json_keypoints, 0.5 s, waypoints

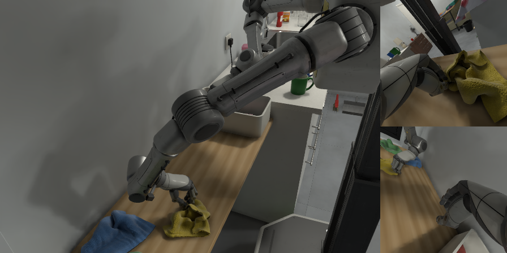R 479 -29 203, 13 11 -99, 77 61 17, 32, tips 15 27 134, 25 74 135, 6 75 136, -11 75 131. L 477 359 20, -11 -9 -99, 78 61 -14, 0, tips 18 -47 132, 23 -62 135, 7 -61 134, -11 -56 131. Camera 139 1014 818, 35 -77 -54, -92 -38 -6
{"right": {"points": [463.5, -42.0, 321.5, 459.4, -45.0, 198.9, 499.3, -13.5, 207.6], "thumb": [14.6, 26.8, 134.4], "index": [24.8, 74.5, 135.2], "middle": [6.2, 74.6, 135.6], "ring": [-11.2, 75.1, 131.3]}, "left": {"points": [490.6, 369.5, 139.0, 485.2, 365.4, 18.7, 469.6, 353.2, 21.5], "thumb": [18.1, -46.5, 132.0], "index": [23.4, -62.4, 135.4], "middle": [6.7, -60.6, 134.3], "ring": [-11.1, -56.3, 131.3]}}

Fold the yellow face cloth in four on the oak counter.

{"right": {"points": [463.8, -41.9, 321.4, 459.6, -45.0, 198.8, 499.6, -13.4, 207.5], "thumb": [15.2, 27.1, 134.4], "index": [24.7, 75.0, 135.2], "middle": [6.1, 75.2, 135.6], "ring": [-11.2, 74.9, 131.3]}, "left": {"points": [492.3, 370.4, 177.7, 485.9, 364.7, 57.6, 470.8, 352.0, 60.6], "thumb": [21.1, -72.4, 119.0], "index": [21.4, -42.4, 127.4], "middle": [6.2, -51.8, 130.2], "ring": [-11.1, -56.7, 131.3]}}
